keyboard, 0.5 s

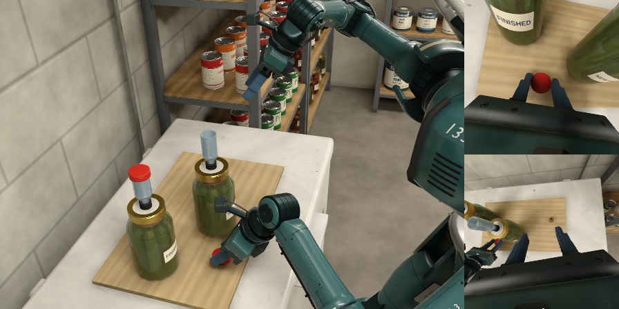R 16 509 1004, -57 82 7, 12 1 99, 54. L -59 756 732, -56 78 28, 45 0 89, 40. Base. Camera 797, -3 57 82, 100 5 0

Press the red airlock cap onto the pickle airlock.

L> d2 r105 w7 e3 x40
